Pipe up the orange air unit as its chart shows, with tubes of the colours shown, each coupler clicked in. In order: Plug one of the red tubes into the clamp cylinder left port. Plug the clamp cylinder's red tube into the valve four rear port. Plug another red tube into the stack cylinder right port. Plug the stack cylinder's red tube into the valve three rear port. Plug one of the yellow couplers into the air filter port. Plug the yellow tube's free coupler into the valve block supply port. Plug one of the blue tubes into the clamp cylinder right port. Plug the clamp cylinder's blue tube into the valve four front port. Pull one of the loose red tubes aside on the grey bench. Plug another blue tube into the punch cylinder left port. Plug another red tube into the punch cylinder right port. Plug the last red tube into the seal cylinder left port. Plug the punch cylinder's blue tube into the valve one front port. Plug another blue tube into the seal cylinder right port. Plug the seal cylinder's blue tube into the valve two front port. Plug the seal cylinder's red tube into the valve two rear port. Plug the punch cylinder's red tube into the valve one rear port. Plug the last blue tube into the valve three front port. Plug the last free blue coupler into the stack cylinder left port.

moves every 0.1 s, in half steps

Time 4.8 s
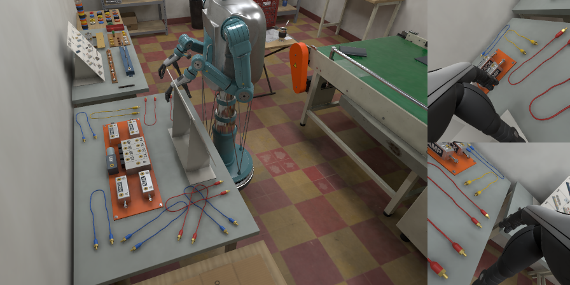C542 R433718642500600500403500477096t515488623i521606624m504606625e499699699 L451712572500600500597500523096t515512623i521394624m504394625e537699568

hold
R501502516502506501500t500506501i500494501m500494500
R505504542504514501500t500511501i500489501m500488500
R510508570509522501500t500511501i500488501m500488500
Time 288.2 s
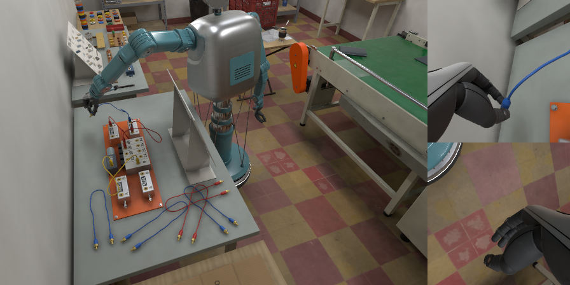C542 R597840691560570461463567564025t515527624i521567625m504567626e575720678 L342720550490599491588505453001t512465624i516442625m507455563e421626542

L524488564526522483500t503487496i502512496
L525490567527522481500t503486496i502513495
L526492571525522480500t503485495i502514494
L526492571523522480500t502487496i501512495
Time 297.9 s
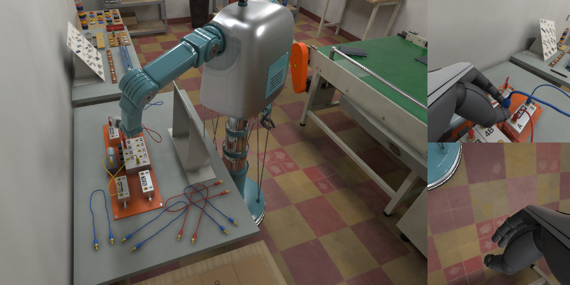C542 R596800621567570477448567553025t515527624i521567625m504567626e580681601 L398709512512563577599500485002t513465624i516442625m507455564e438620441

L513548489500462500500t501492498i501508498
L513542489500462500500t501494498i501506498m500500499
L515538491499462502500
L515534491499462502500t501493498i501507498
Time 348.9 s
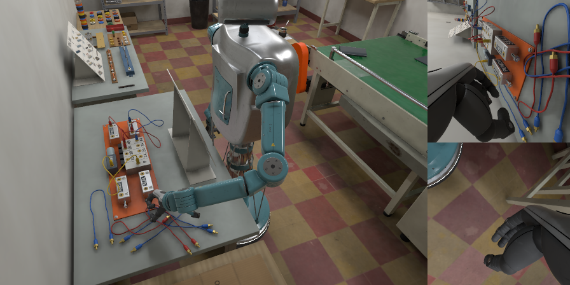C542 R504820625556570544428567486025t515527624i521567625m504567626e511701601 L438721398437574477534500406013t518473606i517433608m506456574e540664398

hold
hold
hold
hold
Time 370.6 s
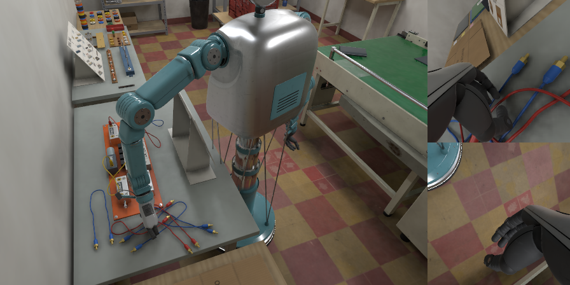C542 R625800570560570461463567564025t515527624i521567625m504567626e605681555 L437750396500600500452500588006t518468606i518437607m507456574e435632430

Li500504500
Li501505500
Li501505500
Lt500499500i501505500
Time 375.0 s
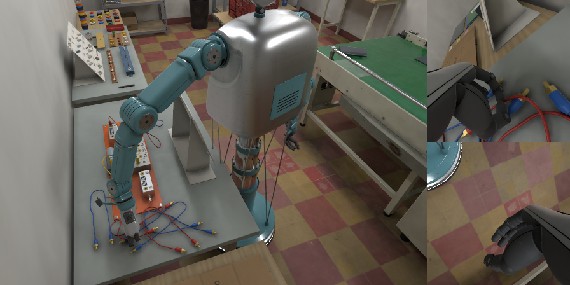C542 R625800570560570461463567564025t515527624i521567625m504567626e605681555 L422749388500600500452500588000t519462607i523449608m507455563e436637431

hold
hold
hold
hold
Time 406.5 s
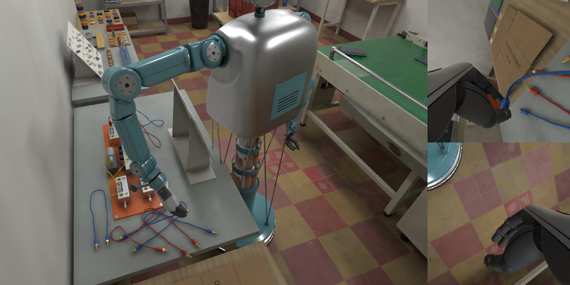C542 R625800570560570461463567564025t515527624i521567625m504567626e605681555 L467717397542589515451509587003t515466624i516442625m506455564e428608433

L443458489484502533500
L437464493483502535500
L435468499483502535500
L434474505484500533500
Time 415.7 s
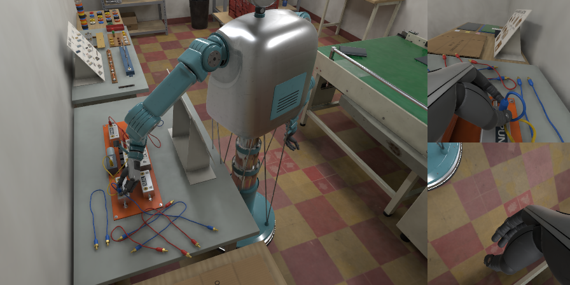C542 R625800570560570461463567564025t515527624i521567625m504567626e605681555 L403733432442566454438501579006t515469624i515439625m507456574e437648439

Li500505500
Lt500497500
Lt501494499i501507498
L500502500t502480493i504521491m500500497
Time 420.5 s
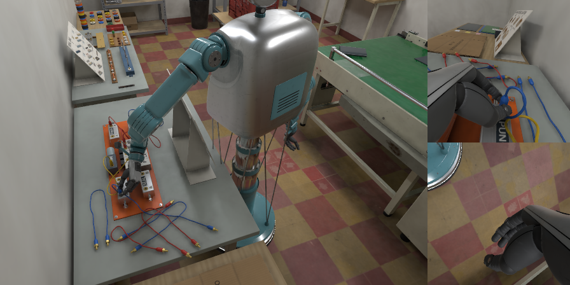C542 R625800570559570461463567564025t515527624i521567625m504567626e605681555 L403735432441565452438502579000t519463623i517442626m507456563e438651441

hold
hold
hold
hold
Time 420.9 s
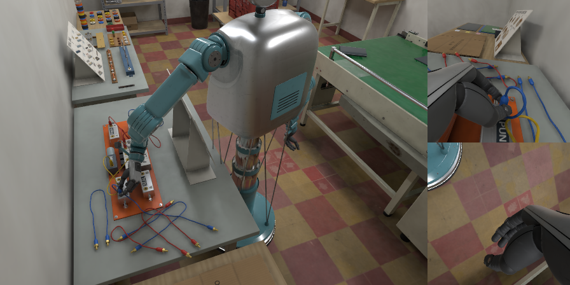C542 R625800570559570461463567564025t515527624i521567625m504567626e605681555 L403735432441565452438502579000t519463623i517442626m507456563e438651441

hold
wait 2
L502518507
hold
L501518509
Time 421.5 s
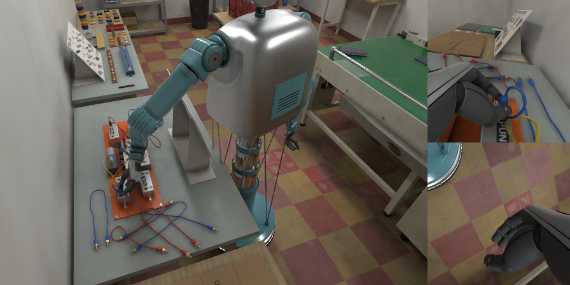C542 R625800570559570461463567564025t515527624i521567625m504567626e605681555 L403735432441565452438502579000t519463623i517442626m507456563e438651441

L501520509
hold
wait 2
L500520508
L499518510
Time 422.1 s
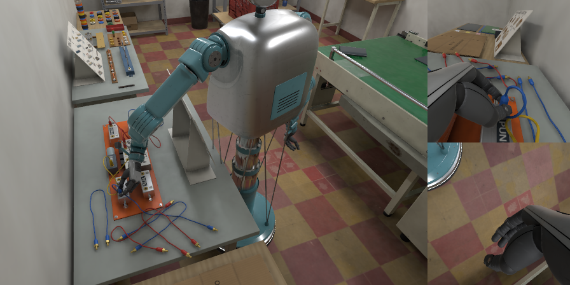C542 R625800570559570461463567564025t515527624i521567625m504567626e605681555 L403735432441565452438502579000t519463623i517442626m507456563e438651441

hold
hold
L500514508t500476489i504529486m500499500
L501510504t500491497i501511496
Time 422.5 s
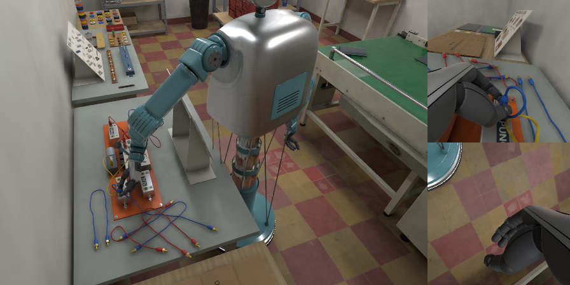C542 R625800570559570461463567564025t515527624i521567625m504567626e605681555 L403735432441565452438502579000t519463623i517441626m507455563e438651441

L499506502t500501500i499500500m500501500
L499502497i499499500m500501500
L501500498t500502500i500499500
Lt499502500i500499500
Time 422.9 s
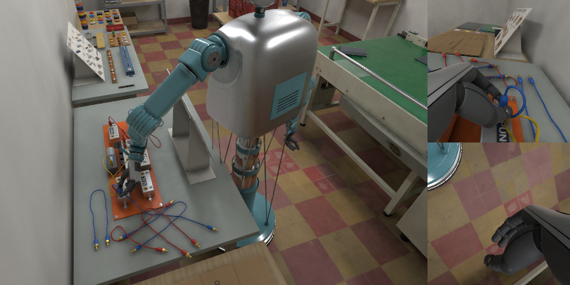C542 R625800570560570461463567564025t515527624i521567625m504567626e605681555 L403735432442566453438501579003t519465623i516438626m507456563e437650440

L502496501t499506500i500495499m500500502
L503494499t497508501i499493499
L503494499t497506501i499495499m500501506
Li499498500m500501507
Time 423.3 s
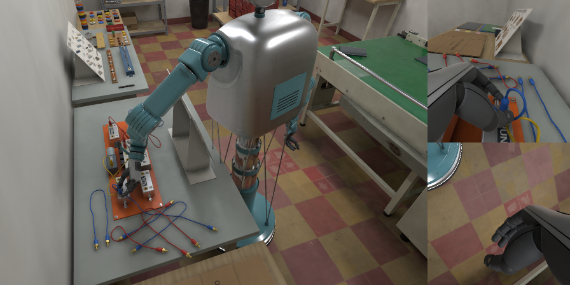C542 R625800570560570461463567564025t515527624i521567625m504567626e605681555 L403734432441566454438501579012t517472624i516432625m507457568e437649439

Lm499500506
Lt499501500i500501500m499499505
Lm500500502
L498500499t499496500i500505500m500500502
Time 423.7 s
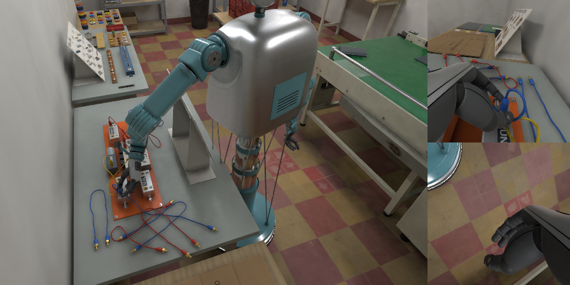C542 R625800570560570461463567564025t515527624i521567625m504567626e605681555 L403734432442566453438501579012t516473624i515433625m506457573e437649439

L499498497t499497500
L499498497t499497500i500505500
Lt500497500i500505500
Li500505500
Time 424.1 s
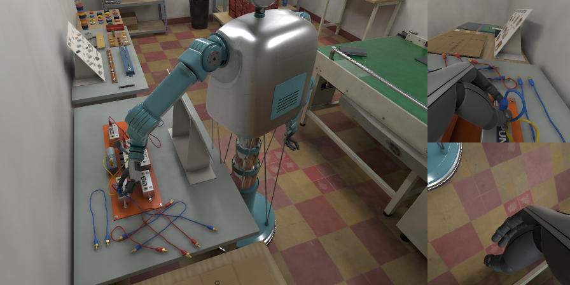C542 R625800570560570461463567564025t515527624i521567625m504567626e605681555 L403734432442566454438501579005t515468624i515439626m506457574e437648439

Lt500497500i500505500
Lt500497500i501505500
Lt500501500i500502499
Lt501487496i502515494m500500499
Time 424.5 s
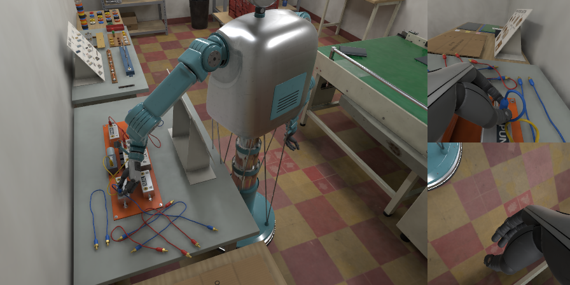C542 R625800570560570461463567564025t515527624i521567625m504567626e605681555 L403734432442566453438501579003t515468624i516442626m506457574e437648439

Lt503474489i505527487m500500497
L499502502t504464482i507534480
L499506502i507533481m500500497
L499506502m500500497
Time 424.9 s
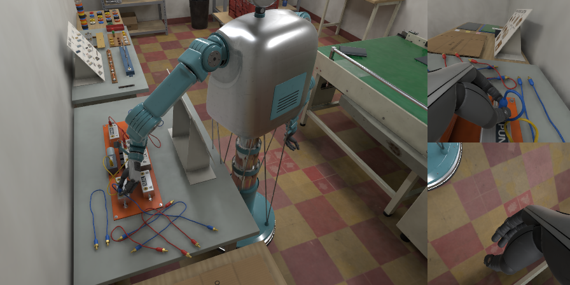C542 R625800570560570461463567564025t515527624i521567625m504567626e605681555 L403734432441566453438501579000t515465623i517444625m506457570e437649439

L501506503i507534480m500500497
Lm500500497
hold
Lt505467484m500500497
hold
L501508503m500500497
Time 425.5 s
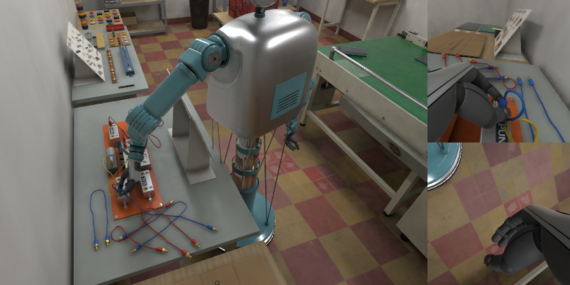C542 R625800570559570461463567564025t515527624i521567625m504567626e605681555 L403734432441566453438501579000t516465623i516444625m506456565e437649439

L501512504
L501514504
L501516504m500499499
L501518504
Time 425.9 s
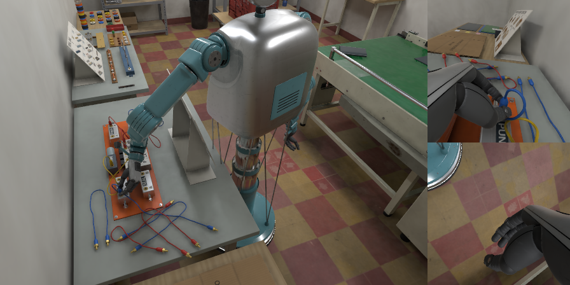C542 R625800570559570461463567564025t515527624i521567625m504567626e605681555 L403734432441565452438502579000t517465623i517444625m506456564e437650440

L501518504
hold
L506512508
L510506514t499473486i506528483m500499499
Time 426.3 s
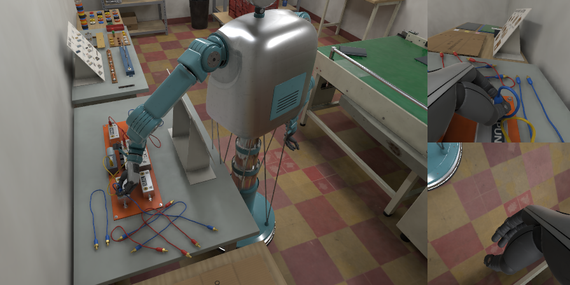C542 R625800570560570461463567564025t515527624i521567625m504567626e605681555 L401736431441565453438502579000t520458622i517450623m506455563e437651440

L510506516
hold
Li506530482
Lt500473485
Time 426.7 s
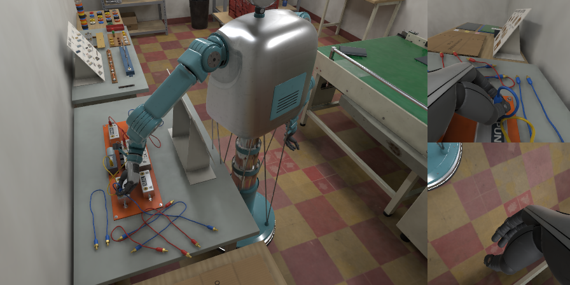C542 R625800570560570461463567564025t515527624i521567625m504567626e605681555 L401736431441565453438502579000t520457621i517450623m506455562e437651441

hold
hold
Lt500472485i506530481
hold
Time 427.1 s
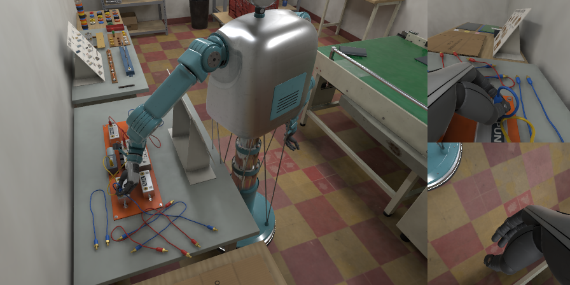C542 R625800570560570461463567564025t515527624i521567625m504567626e605681555 L401736431441566453438502579000t520457621i518450624m506455562e437651441

hold
hold
L509506511t500479490i505524487
L506504506t499493497i501509496
L503502503t500501500i500499500
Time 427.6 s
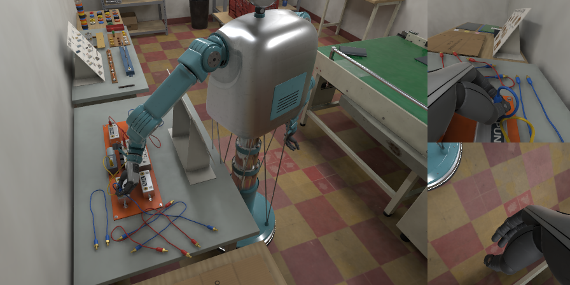C542 R625800570560570461463567564025t515527624i521567625m504567626e605681555 L401736431441566453438501579000t520457622i517450624m506455562e437650441

L502500501
Lt499502500i500498500
Lt499502500i500498500
L501500503t498506500i499493500m500500502
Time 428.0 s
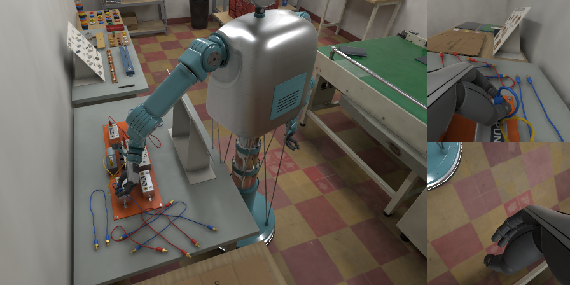C542 R625800570560570461463567564025t515527624i521567625m504567626e605681555 L401736431442566454438501579000t520460622i517447624m506455562e437650440

L501498503t497513502i499487501m500503504
L507492504t495513502i498486501m500501504
L513486506i499492501m500501507
L511488505t497506501i499498500m500499505
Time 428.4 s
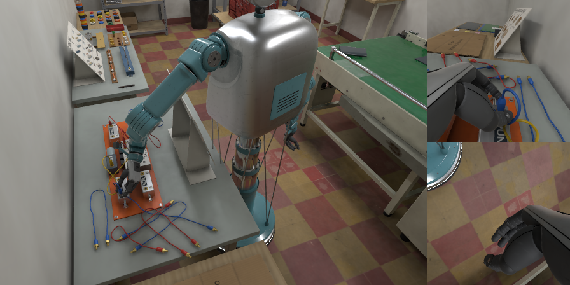C542 R625800570560570461463567564025t515527624i521567625m504567626e605681555 L403734432442567454439501579013t516472624i515433625m506456568e437649439

Li500501500m500500503
Lt499500500m500500502
Lt500499500m500500502
Lm500500502
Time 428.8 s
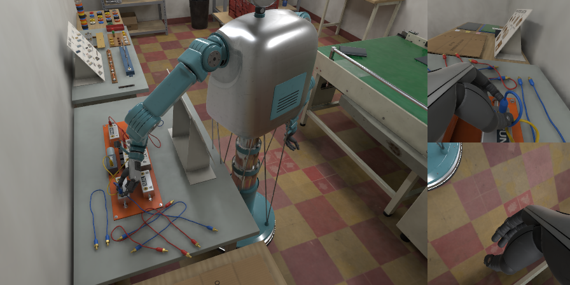C542 R625800570560570461463567564025t515527624i521567625m504567626e605681555 L403733432441566454438501579014t515474624i516433625m507456572e437648439

Lm500500502
hold
Lm500500502
hold
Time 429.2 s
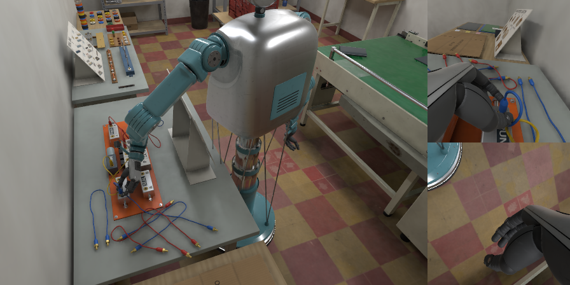C542 R625800570560570461463567564025t515527624i521567625m504567626e605681555 L403733432442566454438501579013t515474624i516433625m507457574e437648439

L501496503
L501492503t500498500i499501500
L499492502t501496500i500504500
Lt500496500
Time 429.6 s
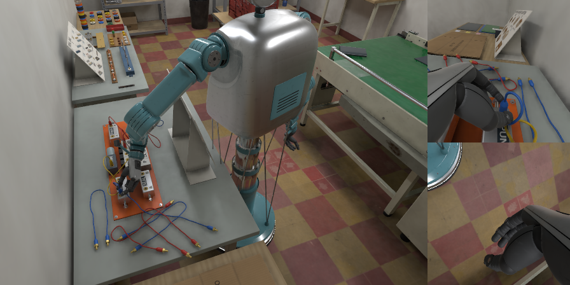C542 R625800570560570461463567564025t515527624i521567625m504567626e605681555 L403732432442566453438501579010t515471624i515436625m507457574e436647439

L500500500t500496500i500504500
Lt500496500i500504500
Li500504500
Lt500496500i501504500
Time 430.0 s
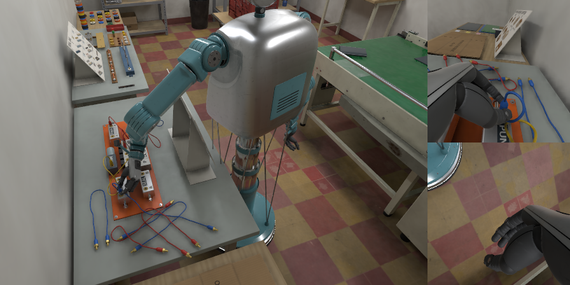C542 R625800570560570461463567564025t515527624i521567625m504567626e605681555 L403732432442566454438501579004t515467624i516440625m507456575e436647439

Lt500501500i501504500
Lt500494498i501506498m500500499
Lt502480493i503519492m500500497
Lt504467485i506530484
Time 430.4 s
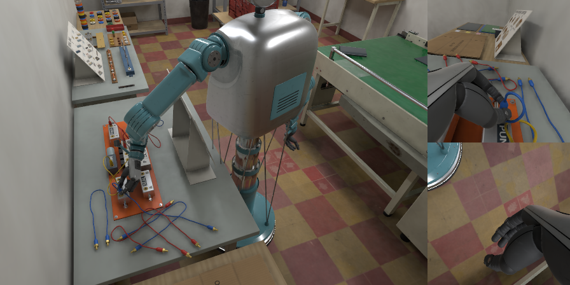C542 R625800570560570461463567564025t515527624i521567625m504567626e605681555 L403732432442566453438501579001t515466624i516443625m507456573e436647439

Lt505464482i507532481m500500497
Li507533481m500500497
Lm500500497
Lm500500497
Lm500500497
hold
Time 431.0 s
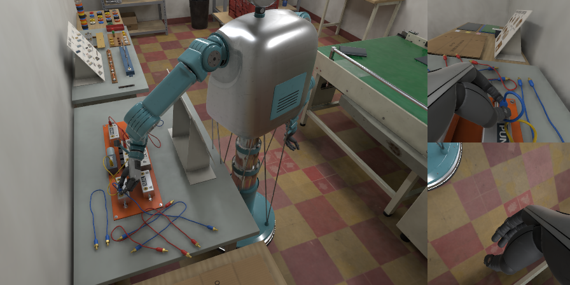C542 R625800570560570461463567564025t515527624i521567625m504567626e605681555 L403732432442566453438501579000t516464624i516443625m507456567e436647439

Lm500500497
hold
Lm500500497
L500502500
L499504502
L501508503m500499499
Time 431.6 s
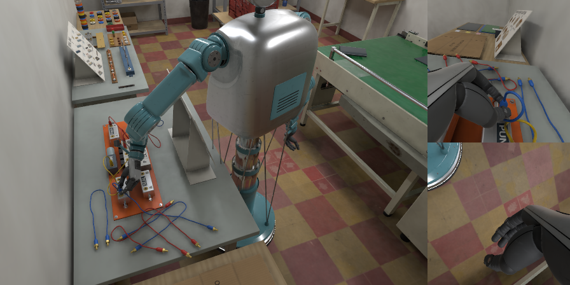C542 R625800570560570461463567564025t515527624i521567625m504567626e605681555 L403732432441566453438501579000t516464624i516443625m507456564e436648439

hold
hold
hold
L499510502
L499512502
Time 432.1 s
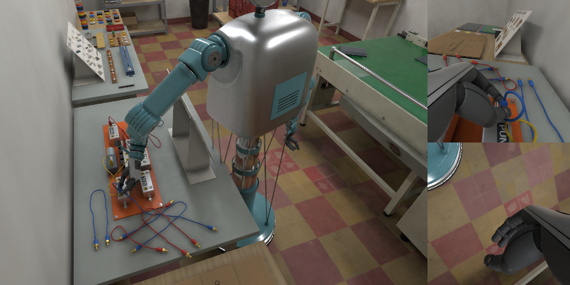C542 R625800570559570461463567564025t515527624i521567625m504567626e605681555 L403733432441566453438501579000t516464623i516443625m507455563e437648439

L501514503
L501516503
L499518502
L499518502
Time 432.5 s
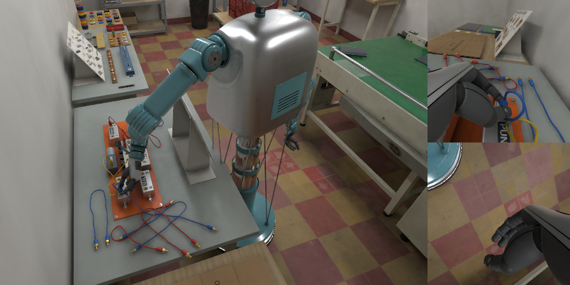C542 R625800570559570461463567564025t515527624i521567625m504567626e605681555 L403734432441566453438501579000t517464623i517443625m507455563e437649440

hold
L499512504
hold
L498512506
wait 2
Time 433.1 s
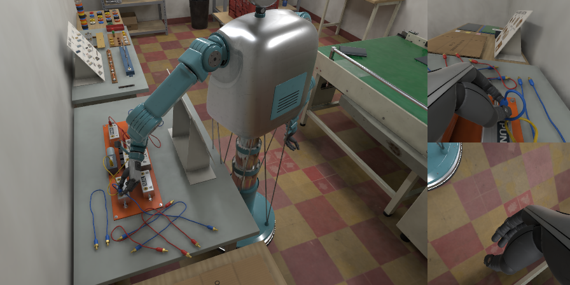C542 R625800570559570461463567564025t515527624i521567625m504567626e605681555 L403734432441566452438502579000t517464623i517442625m507455563e437650440

L499508502
L501504498
L501502498
L500500500t502474488i505526487
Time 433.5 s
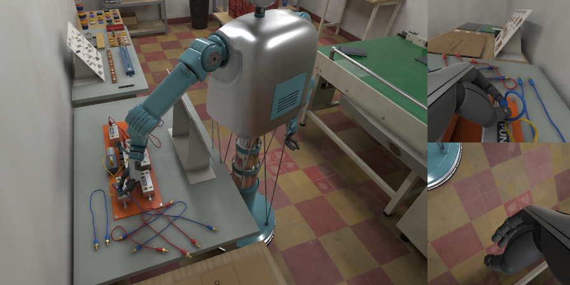C542 R625800570560570461463567564025t515527624i521567625m504567626e605681555 L403734432441566453438501579000t517464623i516443625m507455563e437649439

Lt500491497i501509497
L500502500t501500500i500499500
Lt501501500
Lt501501500i501499500
